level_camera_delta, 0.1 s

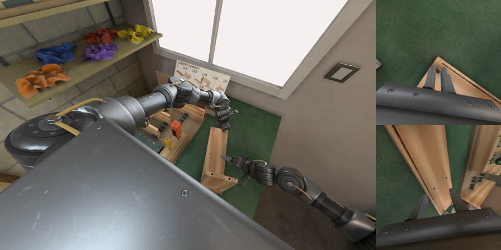R 219 681 234, -45 73 52, -75 -62 22, 54. L 249 719 458, 30 95 4, 14 0 -99, 13. Base. Head 34 55. Camera 762, 0 82 57, 100 0 0

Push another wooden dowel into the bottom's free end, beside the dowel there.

R500500500 L500496500500500500508 B500500500
